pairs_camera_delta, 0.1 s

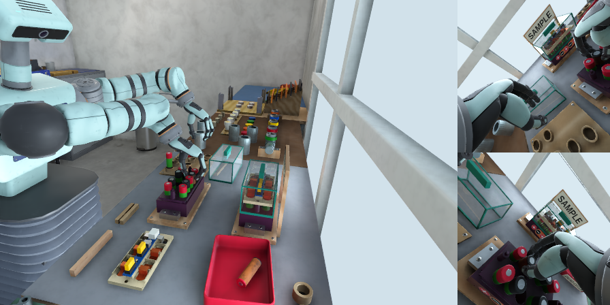R -104 62 741, -5 92 38, 98 12 -17, 17, tips 13 24 105, 20 54 105, 5 54 105. L -97 -53 880, -5 92 38, -98 -12 16, 26, tips 12 -20 105, 20 -58 106, 5 -59 105. Base. Camera 426, 5 -92 -38

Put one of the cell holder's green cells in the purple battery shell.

R: position x=+0 y=+1 z=+0 grip=-5 thumb thumb_x=+0 thumb_y=+0 thumb_z=+0 index index_x=+0 index_y=-5 index_z=+0 middle middle_x=+0 middle_y=-5 middle_z=+0 | L: position x=+0 y=+0 z=+0 grip=-1 thumb thumb_x=+0 thumb_y=+0 thumb_z=+0 index index_x=+1 index_y=-1 index_z=+0 middle middle_x=-1 middle_y=-1 middle_z=+0 | base forward=+0 left=+0 turn_left=+0.0
